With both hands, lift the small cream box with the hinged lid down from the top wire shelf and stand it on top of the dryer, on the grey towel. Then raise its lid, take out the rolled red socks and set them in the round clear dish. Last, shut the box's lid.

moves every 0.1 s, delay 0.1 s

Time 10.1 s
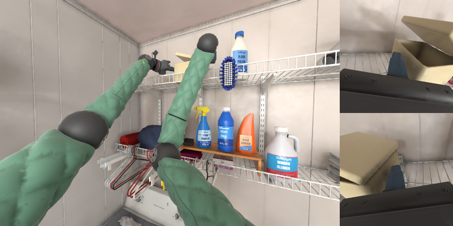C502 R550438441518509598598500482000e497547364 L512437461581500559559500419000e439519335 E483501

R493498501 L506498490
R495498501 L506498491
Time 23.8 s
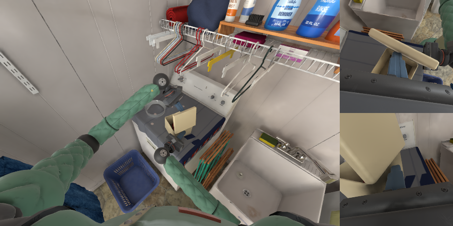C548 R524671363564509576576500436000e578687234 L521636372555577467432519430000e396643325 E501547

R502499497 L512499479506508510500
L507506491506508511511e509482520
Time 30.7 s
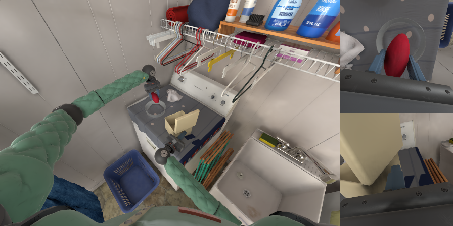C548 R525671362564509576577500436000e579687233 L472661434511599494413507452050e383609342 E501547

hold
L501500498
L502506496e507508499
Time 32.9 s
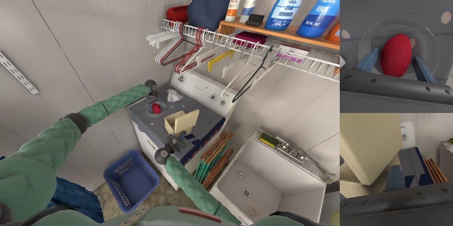C548 R525671362564509576577500436000e579687233 L473687430512599493413507452080e385620338 E501547

R510487484498498501500 L501480499
R513478479497497502500e515498490 L501469498e500493504
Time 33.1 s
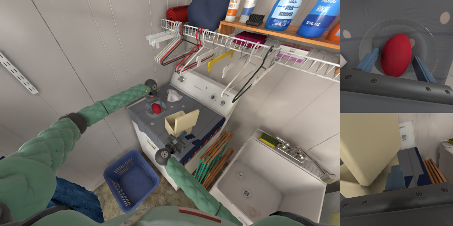C548 R527669359563511577577499437000e581686230 L473683430512599494413507452080e384618338 E501547

R513469478496496502500e516498492 L501462497
R509459486495495502500e509499501 L498460498
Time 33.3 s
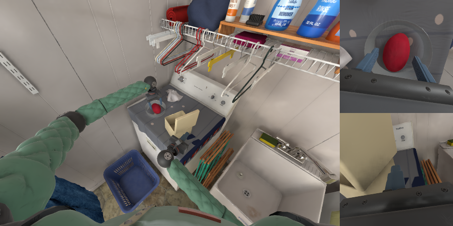C548 R529665356561513578579499438000e583686229 L473678430512599494413507452080e384618338 E501547

R505453497494495502500e499500513 L494460499
R502450503494495502500e493501521 L490462499
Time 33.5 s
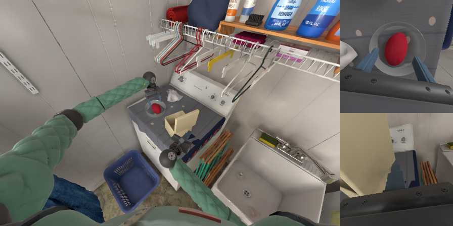C548 R530655354558518580581497442000e586686228 L472669430511599494413507452080e382615340 E501547

R500451504494494502500e489501524 L489465498500500500500
R497461509496496502500e485502528 L490471498
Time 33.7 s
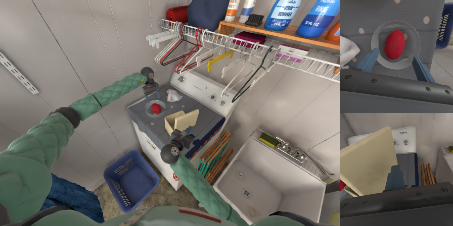C548 R530642355553524582584496447000e584686233 L469660430512599494413507452080e378610340 E501547

R494473515497497501500 L493478498
R491485519496498502500 L497488498
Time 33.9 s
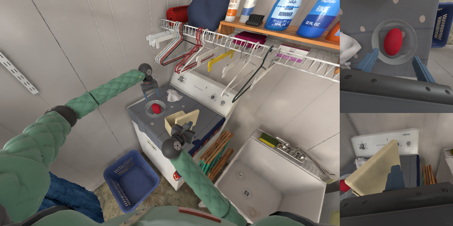C548 R529638357551526582585496448000e582686236 L467656430512599494413507452080e377609340 E501547

R490495519494498502500
R491501518493498503500
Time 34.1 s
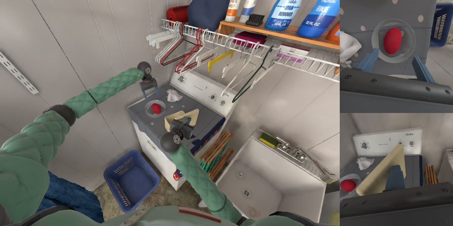C548 R527635362550529582586495449000e578686242 L467654430512599494413507452080e376608339 E501547

R491502516492498503500e480499524
R491503515491498503500e480498523
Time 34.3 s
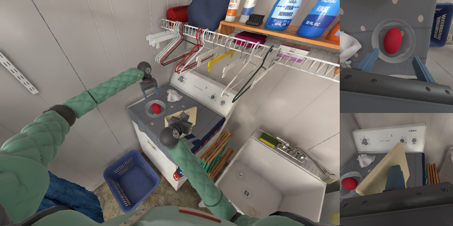C548 R525636366548535581587494451000e573686245 L467654430512599494413507452080e376608339 E501547

R491504515490498504500e478498522
R492506515490498504500e478497520
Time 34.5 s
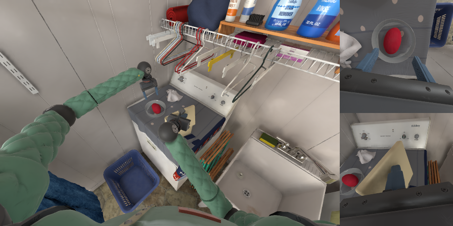C548 R522637370545544578588492453000e567686251 L467654429512599494413507452080e376608339 E501547

R492507514490497504500e478497518
R492507514490497504500e468498511
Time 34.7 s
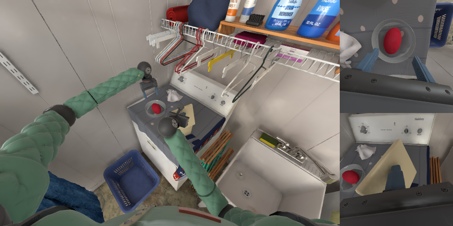C548 R521638373543549576589491455000e565686253 L467654429512599494413507452080e376608339 E501547

R492508513490498504500e457498504
R492509513490498504500e453497503
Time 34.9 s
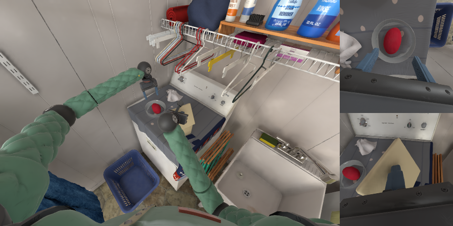C548 R519641377540558571590491458000e554685255 L467654429512599494413507452080e376608339 E501547

R492509513490497503500e464495509
R492510514490497503500e475494517
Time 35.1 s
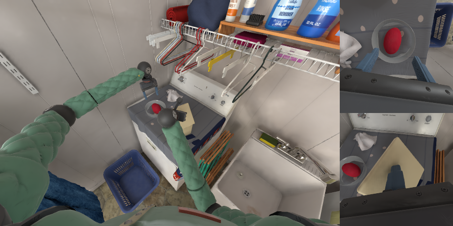C548 R517643379538562569591490459000e549685255 L467654429512599494413507452080e376608339 E501547

R492511514490498504500e483493522
R493512514490498504500e494493526
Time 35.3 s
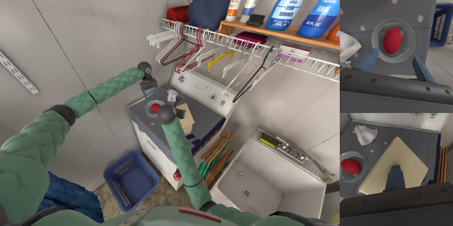C548 R516645383535568564592489462000e544684257 L467654429512599494413507452080e377608339 E501547

R493513514490498504500e497493526
R494514512491498504500e501493525
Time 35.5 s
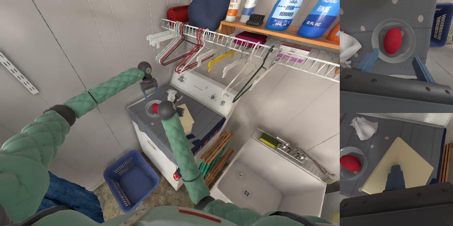C548 R514648386532574559593489464000e543683261 L468654429512599494413507452080e377608339 E501547

R493515510491498504500e501494522 L501498498
R495514509492498503500e504494522
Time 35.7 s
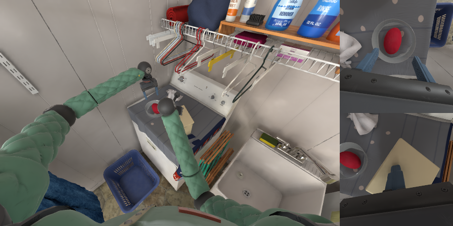C548 R512652389528580553594489467000e543681267 L467654429512599494413507452080e376608339 E501547

R495514508492498503500e501494518
R497512505494498502500
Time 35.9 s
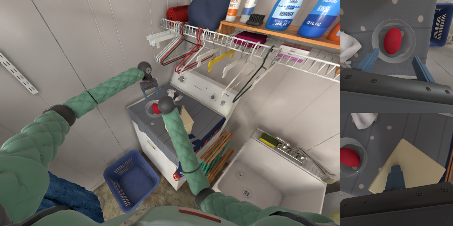C548 R511655391527582550594489468000e544681269 L467654429512599494413507452080e376608339 E501547

R498510502
R500510501499500501500
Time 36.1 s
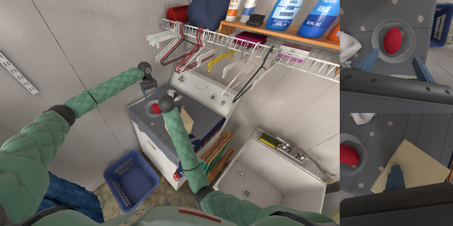C548 R510658392525585547595489470000e543680271 L467654429512599494413507452080e376608339 E501547

R501510500
hold
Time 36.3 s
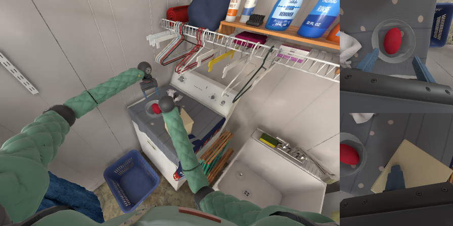C548 R510659392525585547595489470000e543680271 L467654429512599494413507452080e376608339 E501547

R501506500
hold
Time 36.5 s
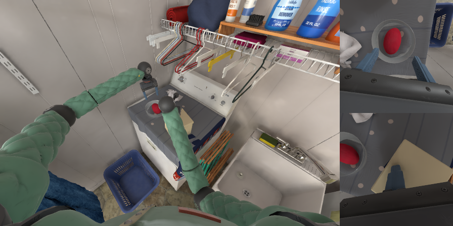C548 R510660393525585547595489470000e543680271 L467654429512599494413507452080e376608340 E501547

hold
R501496499
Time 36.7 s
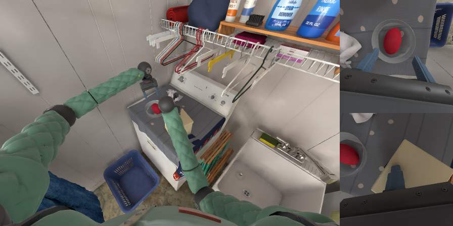C548 R510660393525585547595489470000e543680271 L467654429512599494413507452080e376608339 E501547

R501487498499500500517e498496512
R500474496e497494517
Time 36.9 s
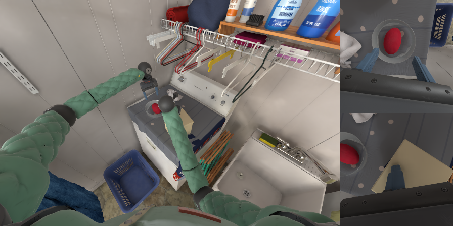C548 R509658393525585546595489470000e543680272 L467654429512599494413507452080e376608339 E501547

R498463492500500500540e502491524
R496459488500500500540e500490525
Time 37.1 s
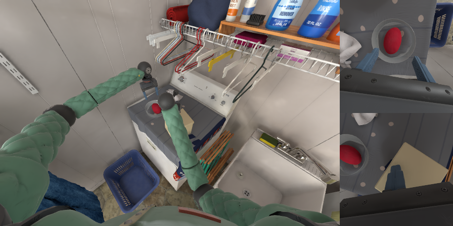C548 R509650391525585546595489470021e543679275 L468654429512599494413507452080e376608339 E501547

R496460487500500500540e493491521
R497471490500500500530e487493514
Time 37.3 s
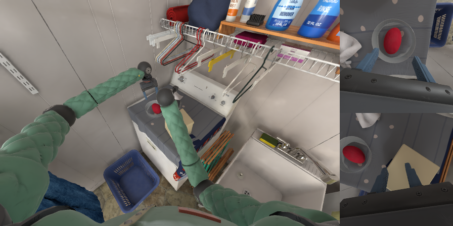C548 R508642388525585546595489470060e542677279 L468654429512599494413507452080e376608339 E501547

R498485494
R500496498
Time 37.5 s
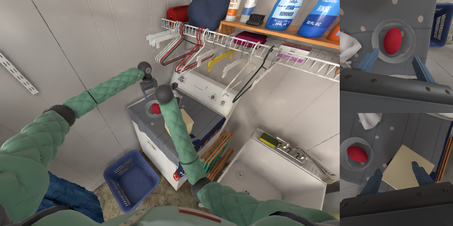C548 R507639387525585546595489470070e541676280 L467654429512599494413507452080e376608339 E501547

hold
hold
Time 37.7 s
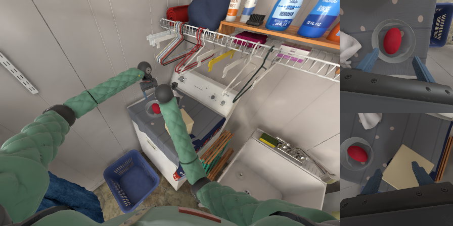C548 R507639387525585546595489470070e540676280 L468654429512599494413507452080e376608339 E501547

hold
hold
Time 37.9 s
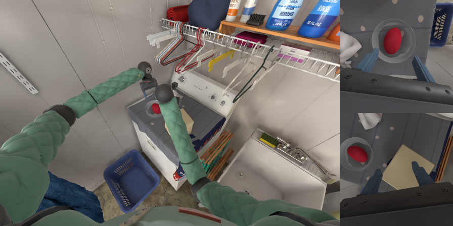C548 R507639387525585546595489470070e540676280 L468654429512599494413507452080e376608339 E501547

hold
hold
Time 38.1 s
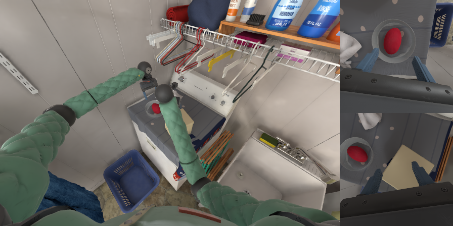C548 R507639387525585546595489470070e540676280 L467654429512599494413507452080e376608339 E501547

hold
hold
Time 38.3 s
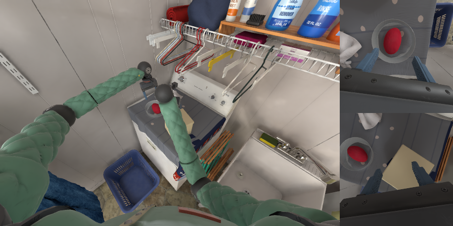C548 R507639387525585546595489470070e540676280 L467654429512599494413507452080e376608339 E501547

hold
hold
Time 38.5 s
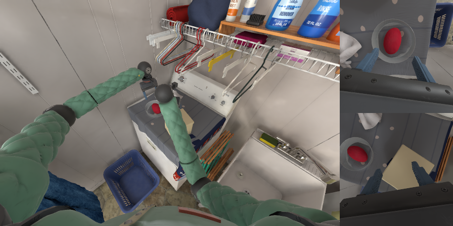C548 R507639387525585546595489470070e540676280 L468654429512599494413507452080e376608339 E501547

done
